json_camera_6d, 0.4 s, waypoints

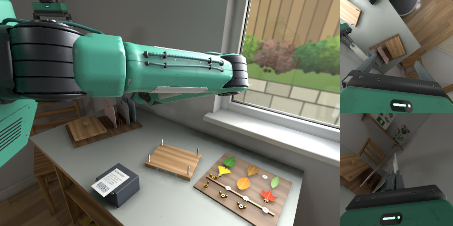R -198 -131 959, -65 -29 70, 43 -90 3, 3. L -471 -321 794, -2 90 44, -100 -1 -2, 110. Base. Camera 614, 1 -90 -45
{"right": {"position": [-0.198, -0.131, 0.959], "rotation": [-0.623, -0.322, -0.713, 0.431, -0.902, 0.031], "gripper": 0.003}, "left": {"position": [-0.471, -0.321, 0.794], "rotation": [0.009, 0.444, -0.896, -1.000, -0.011, -0.016], "gripper": 0.110}, "base": [0.000, 0.000, 0.000]}

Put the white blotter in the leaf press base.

{"right": {"position": [-0.158, -0.110, 0.936], "rotation": [-0.709, 0.270, -0.652, -0.028, -0.934, -0.356], "gripper": 0.000}, "left": {"position": [-0.472, -0.321, 0.794], "rotation": [0.009, 0.445, -0.896, -1.000, -0.010, -0.015], "gripper": 0.110}, "base": [0.000, 0.000, 0.001]}
